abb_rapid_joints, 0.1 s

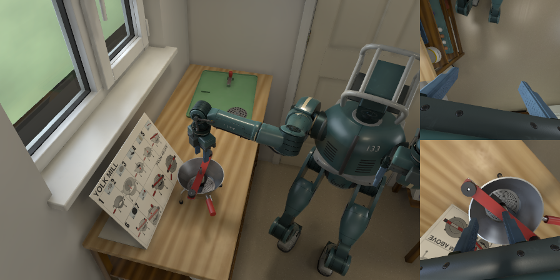R joints 114 -14 90 91 67 95 121, 409 -460 187, 0 0 -100, 32 95 0, 44. L joints 160 22 -129 75 -30 106 -141, 386 157 401, 0 0 -100, 0 100 0, 110. Torso joints 260. Base. Camera 1069 30 1054, -60 -41 -69, -57 82 0
T_ROB_R: MoveAbsJ [113.6,-14.3,89.6,91.1,66.8,95.5,120.5], vmax, fine, tool0;
T_ROB_R: g_MoveTo 43.6;
T_ROB_L: MoveAbsJ [160.3,21.6,-128.6,75.3,-30.0,106.3,-140.6], vmax, fine, tool0;
T_ROB_L: g_MoveTo 110.0;
Set_torso [260.3];
Set_base [0.0,0.0,0.0];

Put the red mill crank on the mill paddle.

T_ROB_R: MoveAbsJ [116.3,-12.1,88.7,100.1,63.0,91.6,105.4], vmax, fine, tool0;
T_ROB_L: MoveAbsJ [160.3,21.5,-128.6,75.1,-30.0,106.4,-140.7], vmax, fine, tool0;
Set_torso [259.2];
